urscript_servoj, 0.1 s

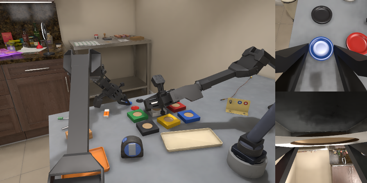R joints 67 58 53 -61 62 97, 452 39 15, 82 -5 -57, 6 100 0, 66. L joints 23 48 66 45 60 87, 547 130 12, -4 -64 -76, -100 9 -2, 39. Camera -217 487 439, 80 -44 -40, -49 -87 -2
servoj([1.1623, 1.0082, 0.9286, -1.0645, 1.0884, 1.7002]) # right
rq_move(1) # right
servoj([0.3992, 0.8325, 1.1454, 0.7808, 1.0483, 1.5100]) # left
rq_move(104) # left

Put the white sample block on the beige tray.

servoj([1.1742, 1.0086, 0.9456, -1.1131, 1.0962, 1.7463]) # right
rq_move(28) # right
rq_move(119) # left
